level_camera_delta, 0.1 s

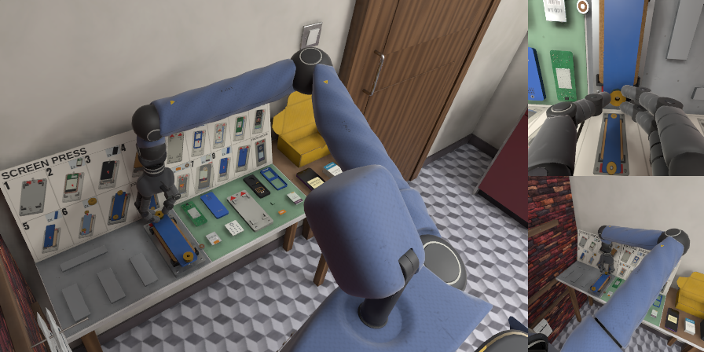R -234 995 860, 0 100 0, -81 0 -59, 15, tips 0 -20 176, 15 18 177, -15 18 178. Base. Camera 1057, 6 69 73, 100 -9 0

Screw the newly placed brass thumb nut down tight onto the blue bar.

R499499499500549500485t500524489i500484493m500480492
